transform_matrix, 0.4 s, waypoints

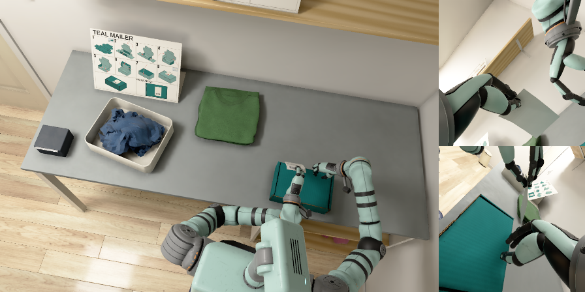R 549 -183 140, 0 1 -100, 22 97 0, 18, tips 12 24 105, 18 54 105, 3 55 105. L 499 -79 225, 86 11 -50, -50 -6 -87, 0, tips 15 -35 103, 18 -42 105, 5 -43 105. Base. Camera -101 111 1496, 42 9 -90, 32 -95 5
right matrix: -0.975 0.224 -0.004 0.549 0.224 0.975 0.005 -0.183 0.005 0.004 -1.000 0.140; gripper: 0.018; thumb: 0.012 0.024 0.105; index: 0.018 0.054 0.105; middle: 0.003 0.055 0.105
left matrix: 0.125 -0.495 0.860 0.499 -0.992 -0.059 0.110 -0.079 -0.004 -0.867 -0.499 0.225; gripper: 0.000; thumb: 0.015 -0.035 0.103; index: 0.018 -0.042 0.105; middle: 0.005 -0.043 0.105
base: 0.000 0.000 0.000

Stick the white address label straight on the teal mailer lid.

right matrix: -0.975 0.224 -0.004 0.548 0.224 0.975 0.002 -0.182 0.004 0.001 -1.000 0.141; index: 0.018 0.055 0.106
left matrix: 0.125 -0.495 0.860 0.499 -0.992 -0.060 0.109 -0.078 -0.002 -0.867 -0.499 0.225; thumb: 0.018 -0.058 0.091; index: 0.016 -0.024 0.095; middle: 0.004 -0.034 0.100
base: 0.006 -0.056 -0.043
